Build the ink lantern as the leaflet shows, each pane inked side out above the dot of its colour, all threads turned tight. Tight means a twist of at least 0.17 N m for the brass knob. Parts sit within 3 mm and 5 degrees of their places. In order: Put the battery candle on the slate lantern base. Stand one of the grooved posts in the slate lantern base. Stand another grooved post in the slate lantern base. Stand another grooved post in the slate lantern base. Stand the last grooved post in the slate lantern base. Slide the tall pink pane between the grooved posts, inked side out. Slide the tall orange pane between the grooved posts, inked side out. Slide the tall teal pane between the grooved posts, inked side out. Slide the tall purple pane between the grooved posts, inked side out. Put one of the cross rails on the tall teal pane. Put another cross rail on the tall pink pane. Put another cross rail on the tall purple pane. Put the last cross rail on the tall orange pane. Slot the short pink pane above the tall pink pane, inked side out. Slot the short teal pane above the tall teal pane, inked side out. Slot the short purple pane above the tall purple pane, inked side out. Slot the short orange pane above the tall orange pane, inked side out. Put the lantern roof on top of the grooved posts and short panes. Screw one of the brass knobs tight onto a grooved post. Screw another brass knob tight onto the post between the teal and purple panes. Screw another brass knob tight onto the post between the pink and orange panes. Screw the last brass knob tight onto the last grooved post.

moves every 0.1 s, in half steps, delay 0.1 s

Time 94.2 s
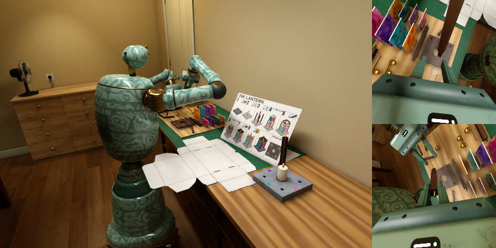C522 R502597629471589535595530502017e537575545 L487631658533580450415501447036e401608700

R580508463459564499500 L556594521513514506500
R578508462462566496500 L553588519511514505500
R579508461466568494500 L544572515512510503500
R579506461469570491500 L531548509508506501500
R575504463470568489500 L515526505506504501500
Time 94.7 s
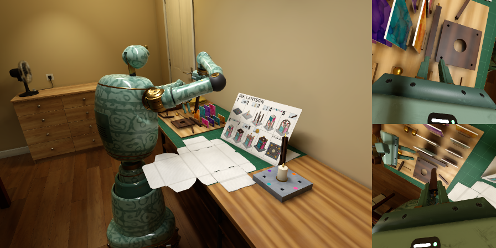C522 R521599620488598518580520443017e535563540 L499651662524586454410501456024e415614692

R570504465473564488500 L505512502
R557504471479552488500
R540502478486536492500
R523502488492520494500
hold
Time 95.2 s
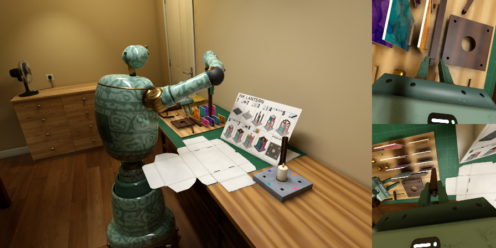C522 R537600612500600502545501411017e533557540 L500653662523587456409502458024e416615691

hold
R498498499500500500500
R498498499
L503500499498500499497
L506504496498500499497
L508506492
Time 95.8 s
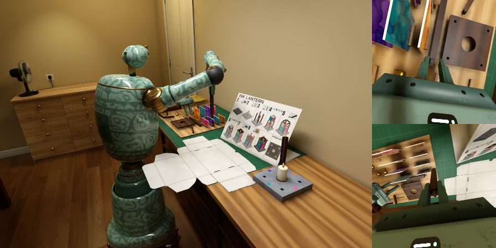C522 R537601612501600501544500410017e533557540 L501653663523586455410502457021e416615690

L505506494
L502504496501498498500
hold
hold
hold
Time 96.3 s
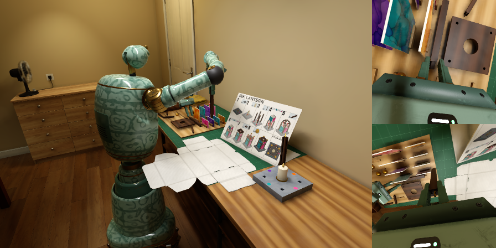C522 R537601612501600501544500410017e533557540 L502655661524586455410503457021e416616690

L501502498
L502504496
L501508494
L501508494
L502508495
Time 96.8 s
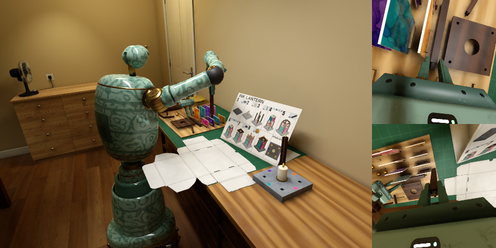C522 R537601612501600501544500410017e533557540 L502656661524586455410503457021e417617689

L502508495
L501508494
L501508494
L502508495
L502508495
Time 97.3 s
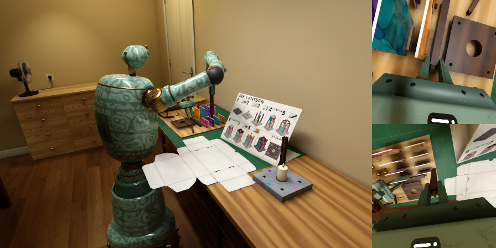C522 R537601612501600501544500410017e533557540 L503659659524586455410503457021e418618688

L502506496
hold
hold
hold
L498498499500500500479
hold
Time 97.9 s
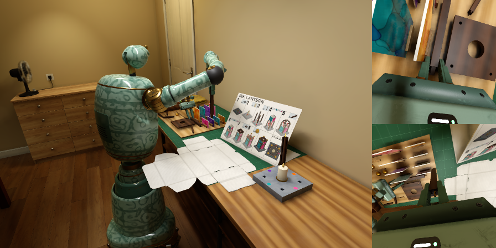C522 R537601612501600501544500410017e533557540 L503660659524586455410503457017e418618688

hold
hold
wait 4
R514470524 L496470500498500499500
R531442549 L488440501495498498500
R538430563 L472422503484494491500
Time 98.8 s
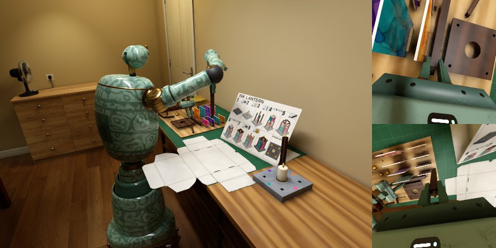C522 R540595617500600500544500410017e532554546 L502653659525585454410503456017e417616690

R537434560 L457420503474490484500
R526446544 L438418505464486477500
R516464527 L425420506457484474500
R508482512 L420420508451482472500
R502494505 L422420509451482472500
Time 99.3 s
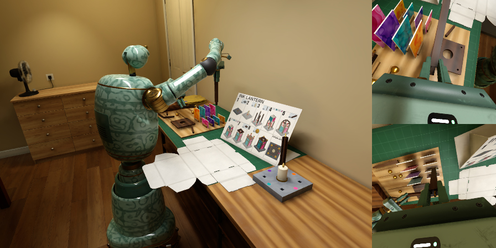C522 R547583627501600500544500410017e526549560 L486632661548560436418505443017e390620698

L426424509453484473500
L433432508459486475500
L448450508469488482500
L467468505479492488500
L486484502
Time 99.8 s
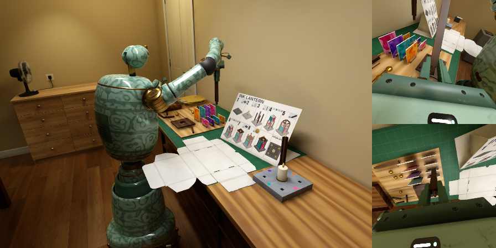C522 R547583627501600501544500410017e526549561 L471617663565528429426500432017e366624696

L496494500497500497500
hold
hold
hold
B493500500
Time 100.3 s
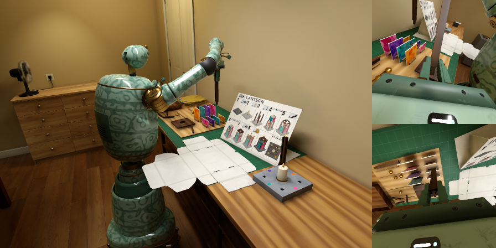C522 R547583627501600500544500410017e526549561 L470617664565526429426500432017e366624695

B480499500
B466499500
B454498501
L495496496 B445498500
B440498500
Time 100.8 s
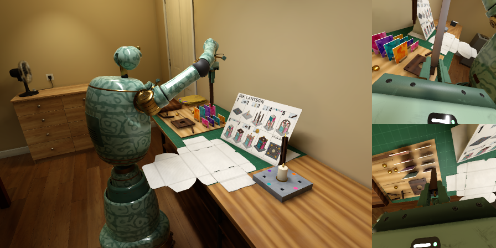C522 R533583614501600500544500410017e512549547 L456617650565526429426500432017e352624682

R499498497 B439498500
B440497501
B445498501
B453498500
B465499500
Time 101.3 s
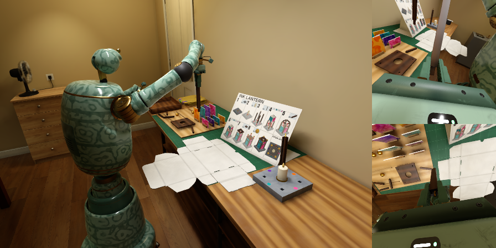C522 R510583591502600501544500410017e491549526 L433616627566526429427500432017e330624661

B479499500
hold
B497496500
B497491500
B494485500
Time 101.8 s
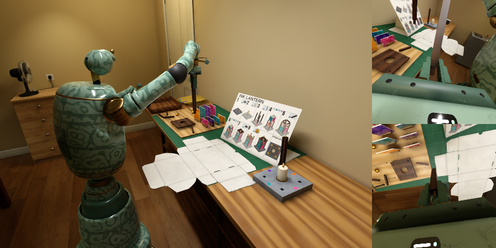C522 R509583588501600500544500410017e488549521 L432617624565526429426500432017e327624655

B492479500
B489474500
B487470500
B486465501
B484460501
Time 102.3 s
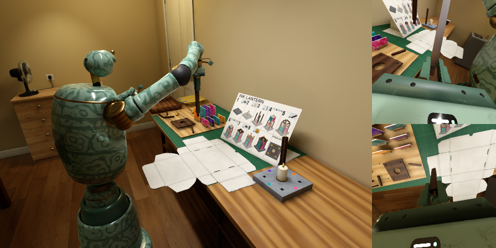C522 R514583573501600500544500410017e493549506 L437617609566526429427500432017e333624640

B482457500
B480454500
B479451500
B478448500
B478447500
